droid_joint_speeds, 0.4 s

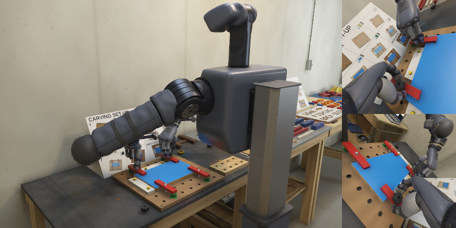R joints 65 24 -85 82 102 -63 -66, 472 -4 52, 0 0 -100, -40 92 -1, 36, tips 15 21 125, 23 72 126, 6 72 125, -10 41 66, -21 39 59. L joints 34 61 -61 121 40 -51 31, 446 195 51, -1 0 -100, -85 52 0, 36, tips 15 -21 124, 24 -72 125, 6 -72 126, -10 -40 66, -22 -40 59. Torso joints 789. Base. Camera -647 763 628, 79 -55 -26, -57 -82 0

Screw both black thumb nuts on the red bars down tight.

[0.13, -0.61, -0.06, -0.84, 0.14, -1.14, -1.70, 0.86, 0.001, 0.017, -0.001, 0.000, -0.015, 0.000, 0.003, -0.012, 0.000, 0.000, 0.000, 0.000, 0.000, 0.000, 0.000, -0.35, -0.72, 0.31, 0.12, -1.17, -1.65, 1.71, 0.73, 0.002, -0.013, 0.000, 0.000, 0.013, 0.000, 0.000, 0.013, -0.003, 0.000, 0.000, 0.000, 0.002, 0.003, 0.003, 0.001, 0.000, 0.000, 0.000]
